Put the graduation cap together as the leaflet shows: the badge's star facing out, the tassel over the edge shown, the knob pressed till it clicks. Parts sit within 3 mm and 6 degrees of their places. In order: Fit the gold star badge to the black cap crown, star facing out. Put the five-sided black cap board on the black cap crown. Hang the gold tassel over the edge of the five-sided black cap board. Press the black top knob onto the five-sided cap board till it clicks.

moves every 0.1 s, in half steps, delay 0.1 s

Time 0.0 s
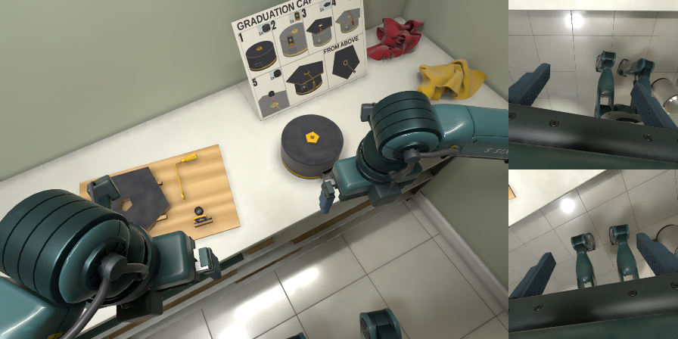C562 R541622295500600501597500523110e615583289 L471602259500600500597500522110e444564190

hold
B504498501
B514491503
B527483505
B538477508
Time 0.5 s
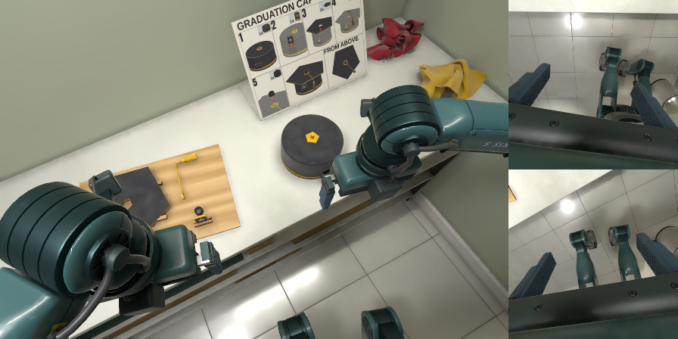C562 R543622301500600501597500524110e616583296 L472601264500600500597500523110e447564195

B546473510
B548471510
B545472509
B538477508
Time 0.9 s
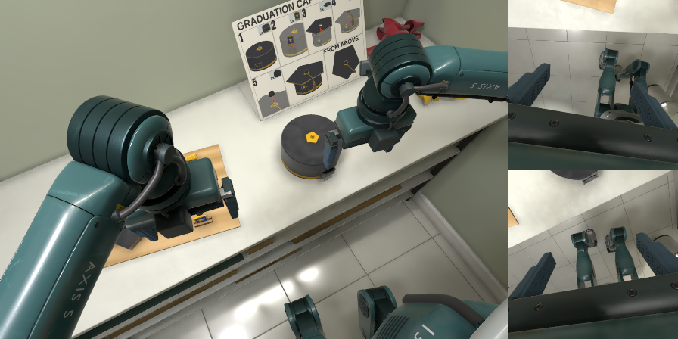C562 R547622326500600500596500527110e620583320 L478602287500600500596500526110e454564214

B528483506
B515491503
hold
hold
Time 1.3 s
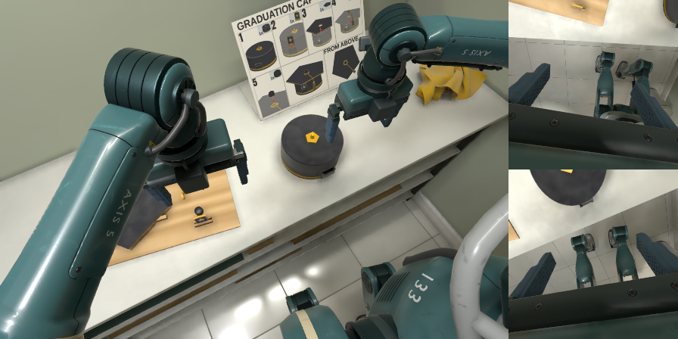C562 R548622332500600500596500528110e622583330 L479602293500600500596500527110e456564222

hold
hold
hold
hold
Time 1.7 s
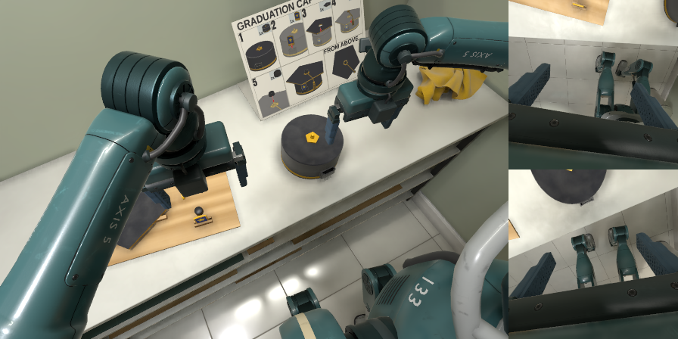C562 R548622331500600501596500528110e622583329 L479602292500600500596500527110e456564222

hold
R523504504499494504500 L490524505502500501460
R552508508501488508500 L481552510504500501460
R576512513499482513500 L473576516507500501460
R592512514500476516500 L466590518509500502460
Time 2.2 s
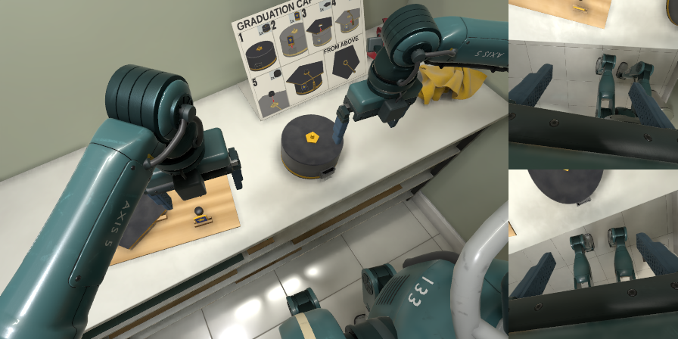C562 R555623333495600501594504534110e634587330 L476609293500600502596500527095e452569221

R599514515500474516500 L463598518509502502464
R599514515500474516500 L464598519509502502500
R597514514498474517500e614540461 L464598519509500502500
R593514512498476514500 L463598518509500505500
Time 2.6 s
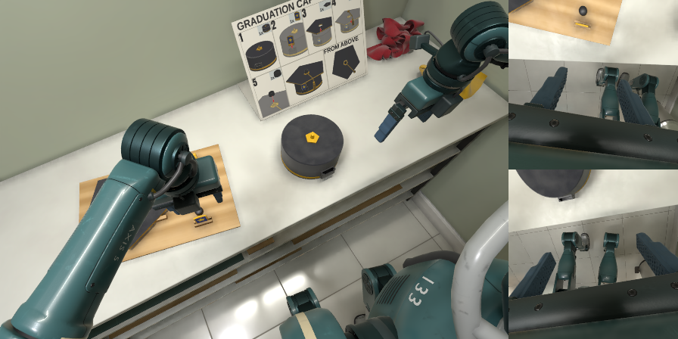C562 R577626336483598499584516552110e661597325 L468631298498600509596499526059e446579221

R576510511498482511500 L463598518509500505500
R553508509499486507500 L464600519509500502500
R527504505 L469600518507500501500
R507502501500498500500 L476596516506500502500
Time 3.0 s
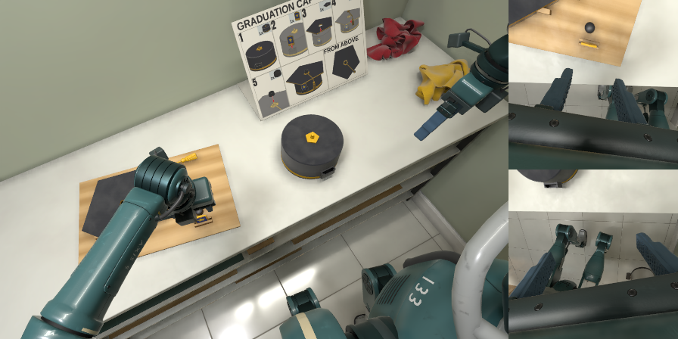C562 R592629339475597495575522562110e672602318 L460656302496599515596500526054e442588222

R500500500 L485578514
R500500500 L494554510
L498528506
hold
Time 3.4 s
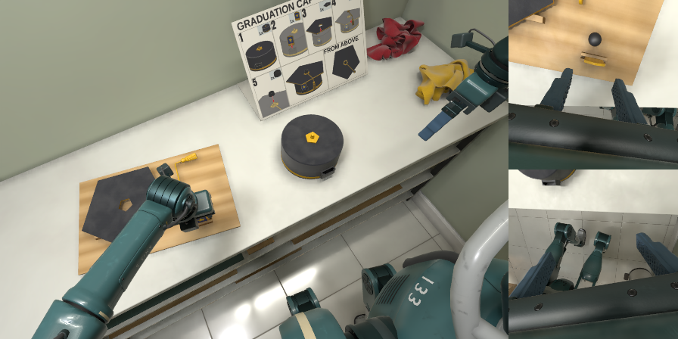C562 R592629339475597495575522562110e672602318 L458668304495599516596500526054e441590227

hold
hold
L500518503503498500500
L499538507
